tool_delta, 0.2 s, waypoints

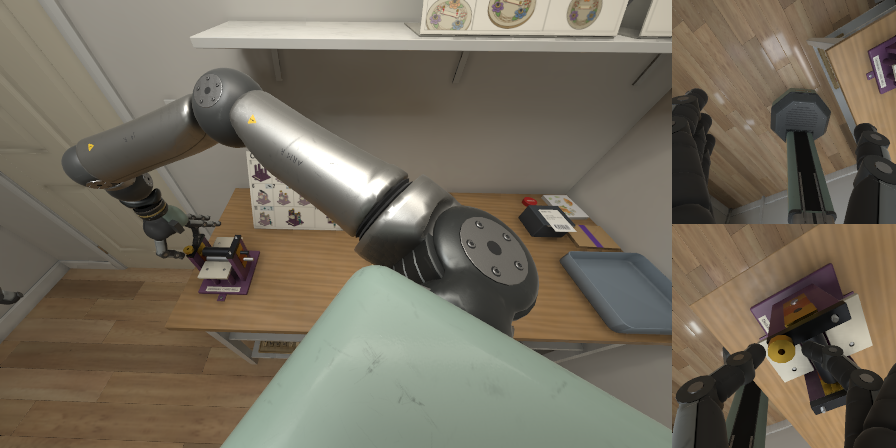R -421 521 376, 1 100 3, 43 -3 90, 32, tips 0 -26 145, 23 103 129, 0 24 146, -23 100 131. L -547 330 84, 0 100 0, 59 0 81, 126, tips 0 76 145, 23 -74 147, 0 -74 147, -23 -74 147. Base. Head -54 48. Camera 702, 0 75 67, 100 0 0

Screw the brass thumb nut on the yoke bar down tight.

R500500500500500500494t500504500i500500500m500496500r500502498 L500500500 B500500500
